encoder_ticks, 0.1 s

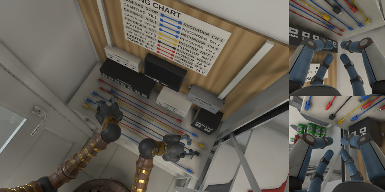R joints -14 5 -1 114 -40 -97 11, 646 -279 172, 42 -55 -72, 87 1 49, 34, tips 0 -27 179, 27 0 179, 0 27 179, -27 0 179. L joints -20 6 -5 113 -41 -98 11, 651 181 179, 49 49 -72, -86 14 -49, 34, tips 0 27 179, 26 0 179, 0 -27 179, -26 0 179. Torso joints 530. Base. Camera 409 -166 1264, 33 17 -93, 48 -88 0
1892,2102,2034,3344,1590,949,2168,34,0,-27,179,27,0,179,0,27,179,-27,0,179,1816,2121,1993,3333,1583,930,2177,34,0,27,179,26,0,179,0,-27,179,-26,0,179,530,0,0,2048

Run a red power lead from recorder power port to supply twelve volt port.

1895,2138,2043,3277,1560,918,2241,34,0,-27,179,27,0,179,0,27,179,-27,0,179,1804,2153,1992,3277,1549,878,2267,34,0,26,178,27,0,179,0,-27,179,-27,0,179,530,0,0,2048
